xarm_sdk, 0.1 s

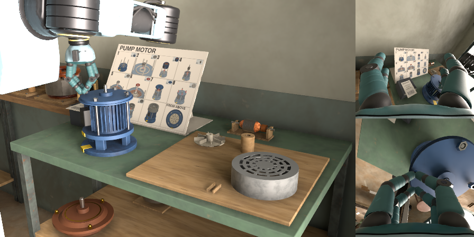R 365 71 190, 1 0 -100, 50 -87 0, 0, tips 19 -6 130, 19 8 130, -19 6 130, -19 -5 130. L 412 367 403, 80 -60 -7, -55 -77 31, 112, tips 19 66 131, 19 -66 131, -19 -66 131, -19 66 131. Base. Camera -441 -784 472, 80 51 -32, 54 -84 -1
right.set_servo_cartesian([364.6, 71.4, 189.6, 179.9, -0.5, 30.1])
right.set_gripper_position(0)
right.move_thumb(18.9, -6.0, 130.1)
right.move_index(18.6, 8.0, 130.2)
right.move_middle(-18.6, 5.6, 130.1)
right.move_ring(-18.6, -5.1, 130.4)
left.set_servo_cartesian([412.1, 366.6, 403.4, 102.7, -71.2, 41.0])
left.set_gripper_position(850)
left.move_thumb(18.6, 66.1, 131.0)
left.move_index(18.6, -66.1, 131.0)
left.move_middle(-18.6, -66.1, 131.0)
left.move_ring(-18.6, 66.2, 131.0)
base.move(0.0, 0.0, 0.0)

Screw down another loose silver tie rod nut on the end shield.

right.set_servo_cartesian([360.7, 82.2, 186.1, 179.7, 0.0, -6.9])
right.move_thumb(18.7, 6.2, 124.1)
right.move_index(18.6, -13.0, 119.2)
right.move_middle(-18.6, -13.4, 119.1)
right.move_ring(-18.6, 14.9, 119.4)
left.set_servo_cartesian([411.8, 366.7, 403.6, 102.9, -71.2, 40.8])
base.move(-0.1, 0.1, 0.0)
